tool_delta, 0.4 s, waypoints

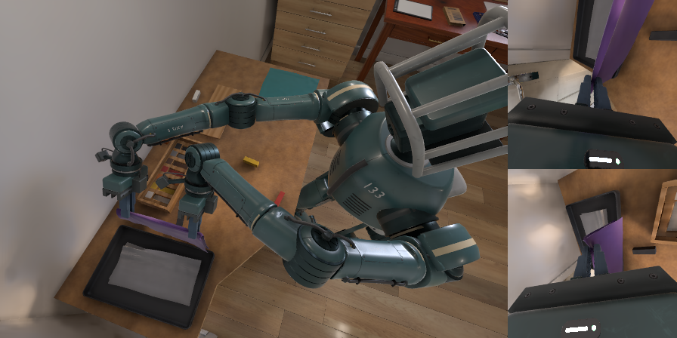R -308 632 208, -16 80 -58, 21 61 77, 8. L -125 625 154, -15 79 -60, 21 62 76, 8. Base. Camera 808, 4 88 48, 100 -5 0

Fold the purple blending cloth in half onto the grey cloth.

R501500500500500500497 L500500500500500500492 B544558500
